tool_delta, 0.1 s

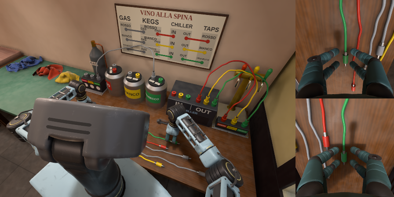R 131 760 455, 0 100 -1, 34 1 94, 25, tips 18 -21 131, 19 21 131, -19 21 131, -19 -21 131. L -396 761 643, -1 100 0, -39 0 -92, 25, tips 19 21 131, 19 -21 131, -19 -21 131, -19 21 131. Base. Camera 806, 0 70 71, 100 1 0

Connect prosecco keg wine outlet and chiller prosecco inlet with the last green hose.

R499498512499500494501t500500501i500500500m500500500r500499500 L502497511500501493501t500501501i500500500m500500500r500501500 B500500500
